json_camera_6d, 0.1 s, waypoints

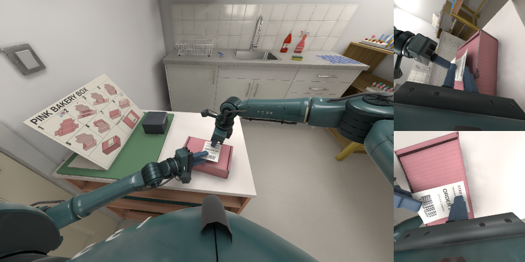R 76 59 596, -20 67 72, 30 -66 69, 0. L 31 103 534, 83 -18 53, -9 89 44, 18. Base. Head 6 43. Camera 533, 0 -73 -69
{"right": {"position": [0.076, 0.059, 0.596], "rotation": [-0.932, -0.354, 0.074, 0.304, -0.657, 0.690], "gripper": 0.000}, "left": {"position": [0.031, 0.103, 0.534], "rotation": [0.548, 0.417, -0.725, -0.091, 0.892, 0.443], "gripper": 0.018}, "base": [0.000, 0.000, 0.000], "head": [0.100, 0.758]}

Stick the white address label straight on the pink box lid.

{"right": {"position": [0.077, 0.064, 0.601], "rotation": [-0.933, -0.353, 0.076, 0.304, -0.655, 0.692], "gripper": 0.000}, "left": {"position": [0.031, 0.103, 0.535], "rotation": [0.546, 0.415, -0.728, -0.090, 0.893, 0.441], "gripper": 0.018}, "base": [0.000, 0.001, 0.000], "head": [0.088, 0.750]}
